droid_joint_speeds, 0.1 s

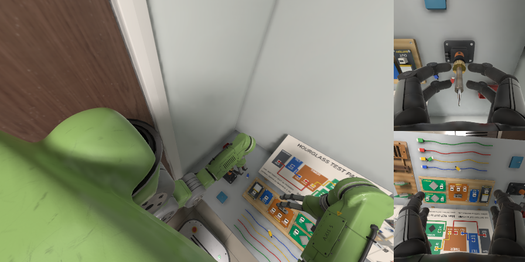R joints -1 -40 92 65 110 160 21, 416 -190 234, 0 0 -100, 0 100 0, 126, tips 18 -74 147, 18 74 147, -18 74 147, -18 -74 147. L joints -10 -1 32 74 131 133 45, 493 122 85, 0 0 -100, 11 99 0, 27, tips 19 21 130, 18 -21 130, -18 -22 130, -18 21 130. Torso joints 810. Base. Camera 91 51 840, 48 43 -77, 66 -75 0

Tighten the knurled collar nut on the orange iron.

[0.00, 0.00, 0.00, 0.00, 0.00, 0.00, 0.00, 0.00, 0.000, 0.000, 0.000, 0.000, 0.000, 0.000, 0.000, 0.000, 0.000, 0.000, 0.000, 0.000, 0.08, 0.07, -0.28, 0.26, -0.05, 0.06, 2.00, 0.79, 0.000, 0.000, 0.000, 0.000, 0.000, 0.000, 0.000, 0.000, 0.000, 0.000, 0.000, 0.000, 0.000, 0.000, 0.000, 0.00]
